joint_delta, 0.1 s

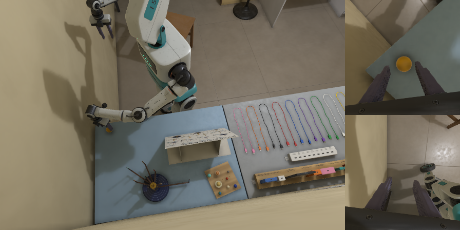R joints 85 110 -65 127 -76 105 -41, 240 -460 301, 0 0 -100, -87 49 0, 52. L joints 67 2 -73 48 -118 86 77, 568 38 62, 0 0 -100, -55 83 0, 62. Torso joints 398. Base. Camera 393 752 1395, -18 -37 -91, -85 53 -5

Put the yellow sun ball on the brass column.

R500500500500500500500500 L478491490464492464482500 B500500500
